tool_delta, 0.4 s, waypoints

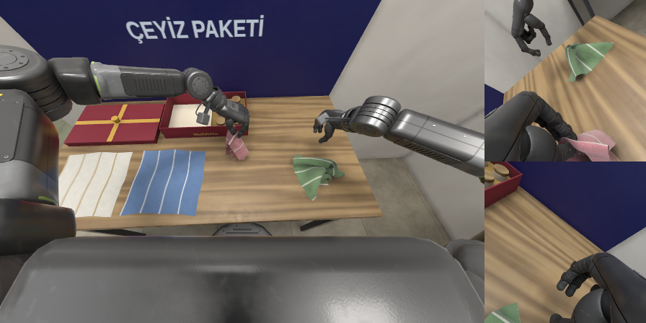R 281 463 370, 0 100 0, 0 0 100, 31, tips 15 24 124, 24 70 125, 6 70 125, -10 40 66, -21 39 59. L -16 465 376, 0 100 0, -100 0 -4, 0, tips 13 -37 125, 21 -49 125, 6 -49 127, -10 -43 56, -22 -42 51. Base. Head 0 60. Camera 615, 0 87 49, 100 0 0

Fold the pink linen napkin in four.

R500500501500500500499t500500500i500500500m500500500r500500500l500500500 L500500488500500500500t505468485i498513494m499516490r500500500l501501501 B500500500
